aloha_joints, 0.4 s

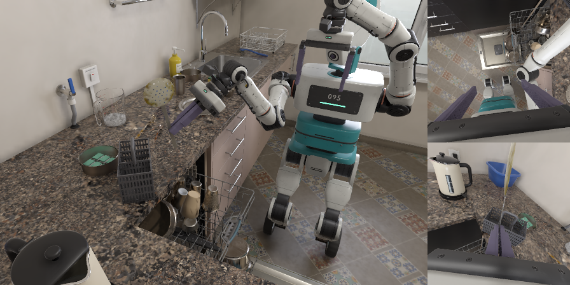R joints 81 -10 26 69 128 87 -3, 693 -425 1113, 60 -52 -60, -58 -81 12, 3. L joints 148 -11 -108 40 -30 115 -123, 368 -54 1215, 0 0 -100, 0 -100 0, 128. Torso joints 254. Camera 1347 12 1553, -77 -35 -53, -42 91 1
[2.582, -0.199, -1.876, 0.700, -0.529, 2.011, -2.155, 1.00, 1.416, -0.174, 0.448, 1.203, 2.231, 1.525, -0.048, 0.03, 0.254]

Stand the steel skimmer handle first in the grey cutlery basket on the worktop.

[2.582, -0.198, -1.876, 0.701, -0.528, 2.011, -2.154, 1.00, 1.503, -0.083, 0.479, 1.020, 2.180, 1.394, 0.199, 0.04, 0.254]
